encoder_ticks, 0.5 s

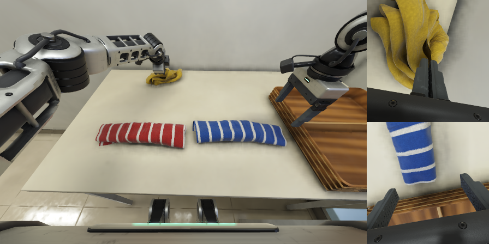R joints 126 71 -123 114 -80 86 -49, 385 -331 122, 1 0 -100, 100 -3 1, 96. L joints 91 7 -112 39 -99 43 -47, 737 106 69, 65 -3 -76, 76 -2 66, 2. Torso joints 334. Base. Head 0 52. Camera 116 0 400, 62 0 -78, 0 -100 0
3480,2852,644,3342,1139,3028,1489,96,3084,2123,774,2497,919,2539,1513,2,334,0,0,2048,2047,2635

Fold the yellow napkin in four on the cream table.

3481,2852,644,3342,1140,3030,1489,96,3199,2182,760,2637,943,2606,1560,0,333,0,0,2048,2047,2635
